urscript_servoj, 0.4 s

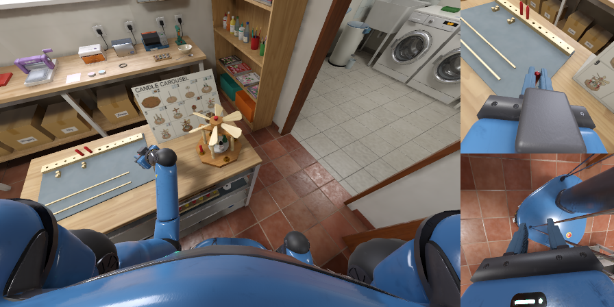R joints 1 -46 132 0 -107 -39, 83 -215 667, -35 1 -94, -58 79 22, 40. L joints 5 1 122 -50 -85 47, 486 425 888, 35 80 -49, 91 -41 -1, 12. Torso joints 549. Base. Camera 102 2 1465, 58 2 -82, 3 -100 0
servoj([0.0097, -0.8002, 2.3058, 0.0027, -1.8613, -0.6756]) # right
rq_move(147) # right
servoj([0.0935, 0.0203, 2.1377, -0.8737, -1.4860, 0.8122]) # left
rq_move(222) # left
set_torso([0.549])
set_base([0.000, 0.000, 0.0000])

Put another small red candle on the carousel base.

servoj([0.0105, -0.8002, 2.3058, 0.0029, -1.8610, -0.6764]) # right
servoj([-0.2084, -0.0432, 2.1994, -0.9818, -1.6243, 0.9182]) # left
rq_move(254) # left
set_base([0.000, 0.000, 0.0001])
